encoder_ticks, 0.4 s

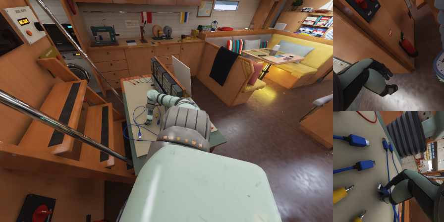R joints -1 58 2 58 137 -113 -114, 275 -543 845, 33 13 -94, -35 94 0, 6, tips 11 25 105, 14 50 106, 6 37 53. L joints -27 32 -26 73 12 2 13, 133 341 610, 0 0 -100, -98 17 0, 22, tips 12 -22 104, 18 -57 105, 4 -57 105. Torso joints 352. Base. Head -75 44. Camera 27 -80 1485, 16 -69 -71, -97 -26 3
2041,2710,2067,2705,3611,758,746,6,11,25,105,14,50,106,6,37,53,1746,2410,1757,2880,2182,2069,2193,22,12,-22,104,18,-57,105,4,-57,105,352,0,0,2048,1194,2554

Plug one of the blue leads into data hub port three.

2041,2708,2066,2704,3607,760,745,16,13,19,104,13,60,105,6,37,57,1746,2410,1757,2880,2182,2069,2193,23,12,-22,104,18,-58,105,4,-57,106,352,0,0,2048,1194,2554
